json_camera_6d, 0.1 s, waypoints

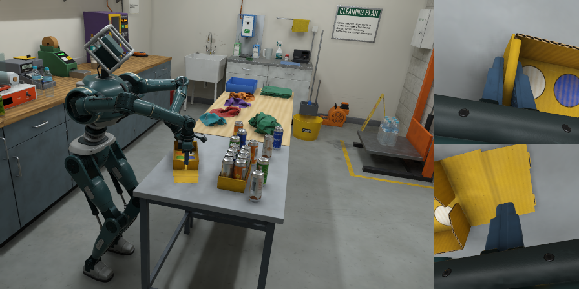R -153 88 1694, -7 92 39, 10 39 -92, 0. L -152 11 2040, 57 73 38, 9 40 -91, 9. Base. Camera 1659, 7 -92 -39
{"right": {"position": [-0.153, 0.088, 1.694], "rotation": [0.993, 0.023, 0.113, 0.095, 0.391, -0.916], "gripper": 0.000}, "left": {"position": [-0.152, 0.011, 2.040], "rotation": [0.819, -0.552, -0.155, 0.094, 0.396, -0.913], "gripper": 0.009}, "base": [0.000, 0.000, 0.000]}

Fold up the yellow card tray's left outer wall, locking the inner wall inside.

{"right": {"position": [-0.149, 0.140, 1.666], "rotation": [0.993, 0.023, 0.117, 0.099, 0.390, -0.915], "gripper": 0.000}, "left": {"position": [-0.155, 0.022, 2.048], "rotation": [0.816, -0.555, -0.162, 0.094, 0.403, -0.910], "gripper": 0.007}, "base": [0.000, 0.000, -0.001]}
